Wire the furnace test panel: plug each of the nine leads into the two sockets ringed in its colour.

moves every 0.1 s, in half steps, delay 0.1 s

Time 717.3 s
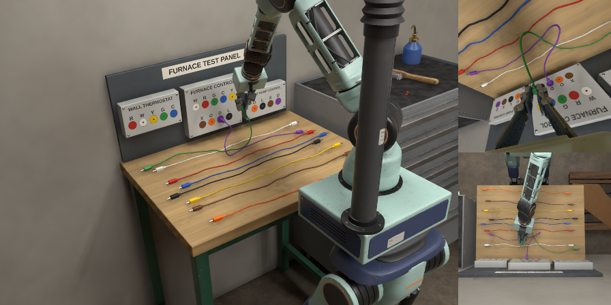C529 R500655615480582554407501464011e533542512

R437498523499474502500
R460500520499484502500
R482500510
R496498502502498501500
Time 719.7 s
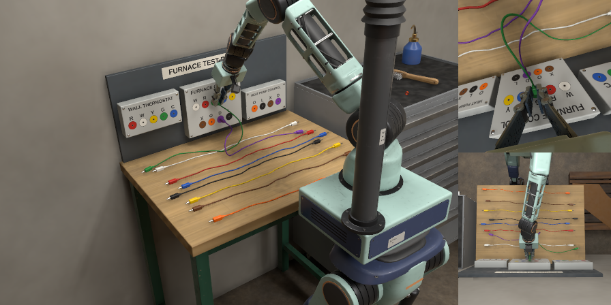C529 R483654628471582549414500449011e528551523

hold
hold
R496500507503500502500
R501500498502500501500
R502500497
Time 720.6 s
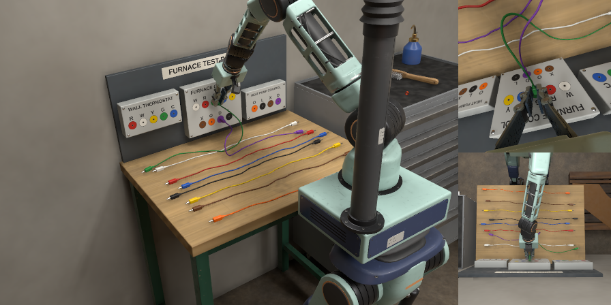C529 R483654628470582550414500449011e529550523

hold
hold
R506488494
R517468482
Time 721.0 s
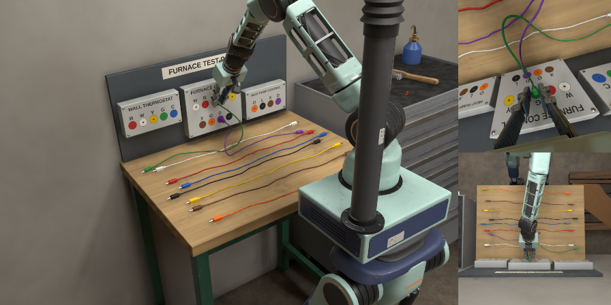C529 R484654628471582549414500449021e529549522

R534458478500508500500
R551468489500522500500
R560488505500532500500
R561508518500536500500
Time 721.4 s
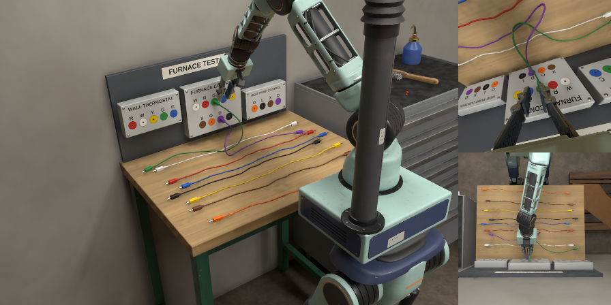C529 R492647624476582552409500458021e530545515

R557520525500538500500
R552522526501536498500
R548520524499536497500e443544494
R548522524498536499500e443550498
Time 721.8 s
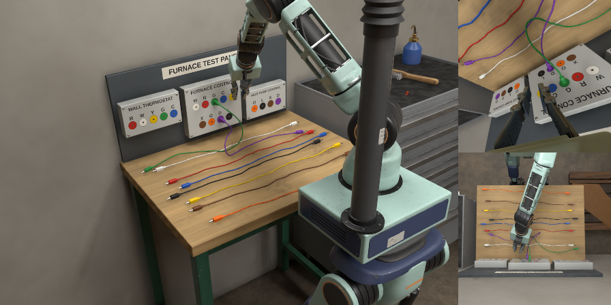C529 R505651630491582557401500485021e520551513

R547524523500536500500
R547522523501536498500
R545522522501536498500
R544522524500536500500
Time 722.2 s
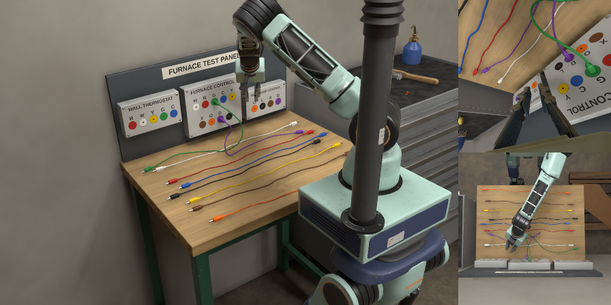C529 R515655635507582557401500512021e510563515

R546522525500536500500
R547522523501536498500
R545524522501536498500
R545524522500536500500
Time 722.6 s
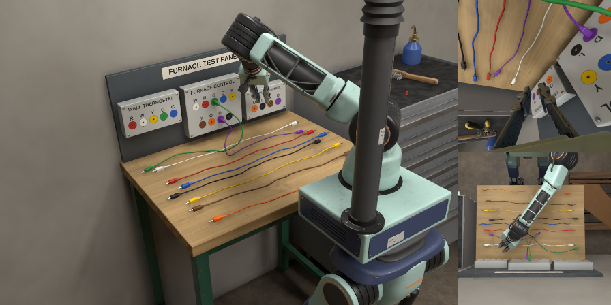C529 R525660640523582552408500539021e504577520

R545526522500536500500
R547528523500536500500
R547530523500536500500
R547530523502534501500
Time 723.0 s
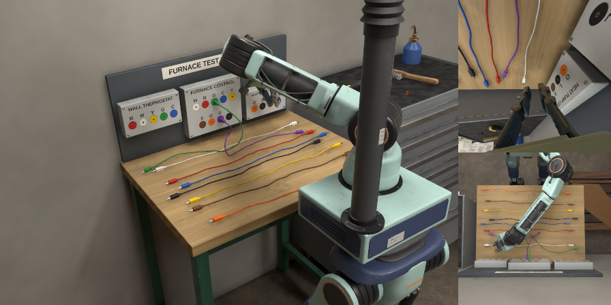C529 R535666645536582544422500563021e504590530

R547532523503534499500
R549538523501536498500
R546540521500532500500
R539538516500524500500e526550541
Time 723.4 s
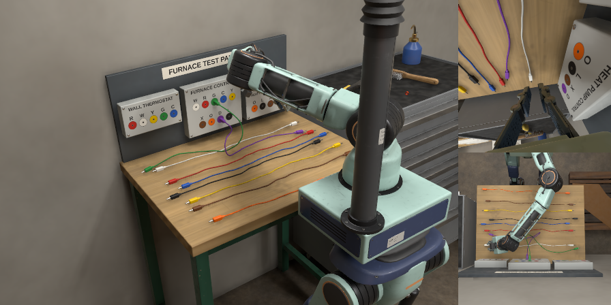C529 R546674650547582533442500581021e509602541

R526528511500514500500
R511514504
hold
R498498499502500501500
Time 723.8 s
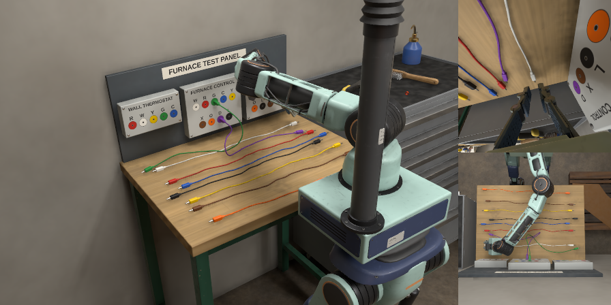C529 R550679651550582528450501586021e511607544

hold
R500500500
R500510500
R499528502500498500500
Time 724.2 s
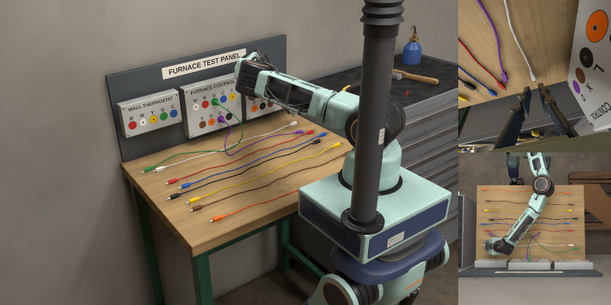C529 R550679651550582529450500587021e511607544

R501540503
R502544501500498500500
R500538500
R500530500
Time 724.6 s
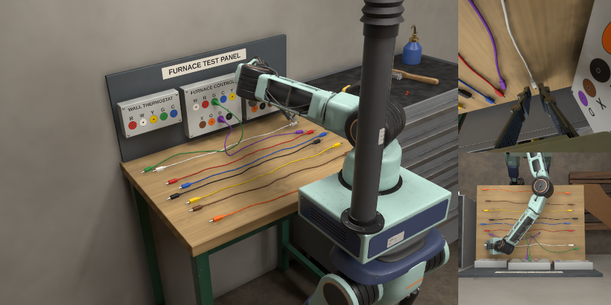C529 R550687652549582529449500586021e511611545

R500518500
R500506500
hold
hold
R500506500500500500490
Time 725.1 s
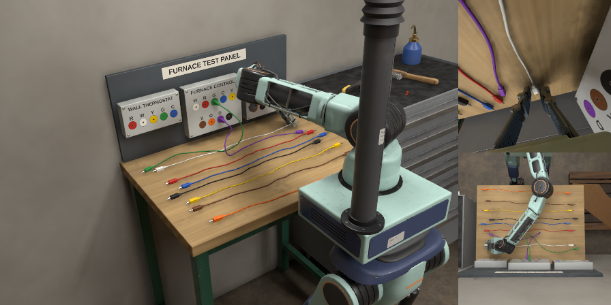C529 R550690652549582530449500586021e511612545

R500506500500500500490
R499506502499500502491
R499506502499498502488
hold
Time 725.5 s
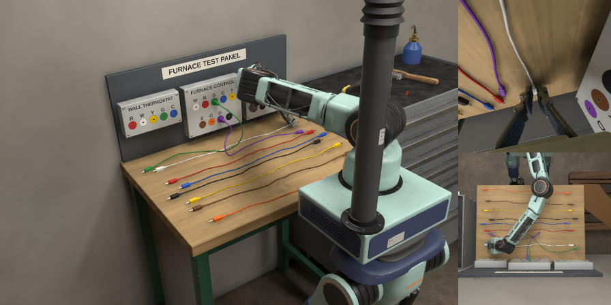C529 R550690651549582530449500586012e511612545

R499506502500500500500
R497490501500500500500
R495464497500496500500
R491432492500488500500
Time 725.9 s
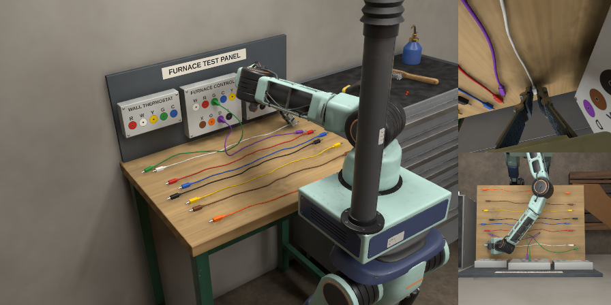C529 R550687651549582530447500585011e511610544

R482410487500476500500e474430461
R476404486500470500500e477420453
R472402485500466500500e485412451
R468412483498466499500e494418452
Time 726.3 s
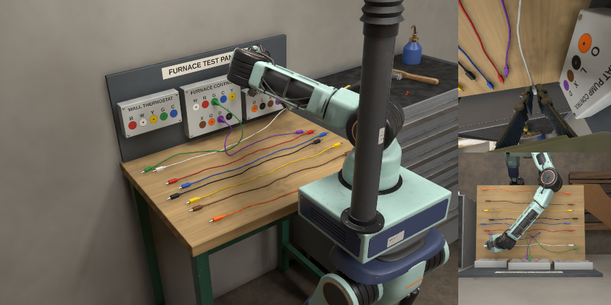C529 R545666648540582541430499571011e506592534

R458422480498466499500e496424449
R448434474500466500500
R441444467500466500500
R436458462498466499500
